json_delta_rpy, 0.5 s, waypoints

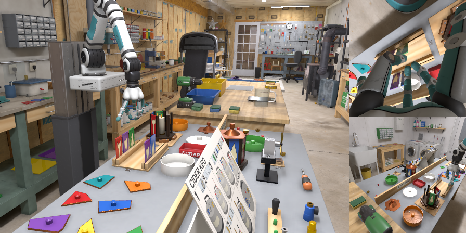R 423 -225 186, 0 0 -100, 99 11 1, 17, tips 0 -16 146, 113 -36 129, 10 13 147, -10 14 147, -113 -36 129. Base. Camera 1043 -1468 554, -30 92 -26, 95 31 1

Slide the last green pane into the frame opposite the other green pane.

{"arm": {"position": {"x": -4.2, "y": -22.3, "z": 0.2}, "rotation": {"roll": 0.0, "pitch": 0.2, "yaw": -6.3}, "thumb": {"thumb_x": 0.0, "thumb_y": 0.1, "thumb_z": 0.0}, "index": {"index_x": 0.0, "index_y": -0.5, "index_z": 0.0}, "middle": {"middle_x": 0.2, "middle_y": 0.0, "middle_z": 0.0}, "ring": {"ring_x": -0.5, "ring_y": 0.4, "ring_z": -0.5}, "little": {"little_x": -0.1, "little_y": 0.0, "little_z": -0.1}}, "base": {"forward": 0.1, "left": 0.0, "turn_left": 0.0}}
